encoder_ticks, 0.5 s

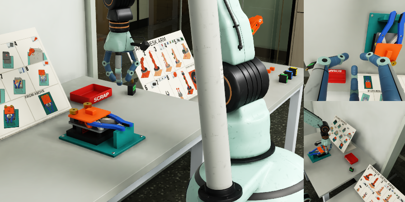R joints 16 9 112 3 50 -80, 396 -113 997, 0 0 -100, 46 89 0, 33, tips 0 -25 146, 21 12 147, -22 13 147. Torso joints 252. Base. Camera -450 970 1443, 52 -78 -35, -83 -56 1
2227,2154,3319,2082,2621,1138,33,0,-25,146,21,12,147,-22,13,147,252,0,0,2048

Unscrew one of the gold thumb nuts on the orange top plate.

2156,2157,3309,2069,2625,1872,34,0,-25,146,21,12,146,-22,12,146,252,0,0,2048
